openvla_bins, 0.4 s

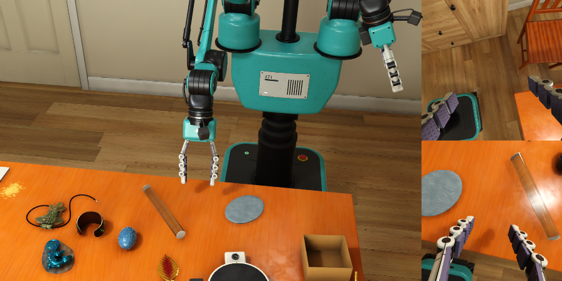R -33 99 1315, -4 96 27, -100 -6 7, 63. L 453 -155 1214, 41 77 49, -14 58 -80, 116. Camera 1659, 0 -81 -59

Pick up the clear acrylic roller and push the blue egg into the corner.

68 136 119 128 67 82 138 128 128 128 128 128 128 255
